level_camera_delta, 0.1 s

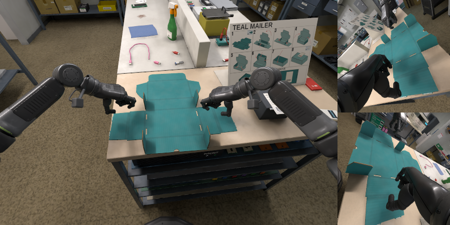R 183 496 428, -4 100 1, -92 -4 39, 28, tips 16 17 107, 16 77 107, 6 43 75, -10 40 66, -22 39 60. L -183 484 429, 8 100 3, -95 9 -30, 29, tips 17 -17 107, 16 -78 107, 6 -44 74, -10 -40 66, -22 -39 60. Base. Head 0 48. Camera 542, 0 76 66, 100 0 0

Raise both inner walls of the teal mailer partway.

R524503506501482503501t500500500i500500500m500500500r500500500l501501499 L473526476499519498501t500500500m500500499r500500499l501500500 B500500500
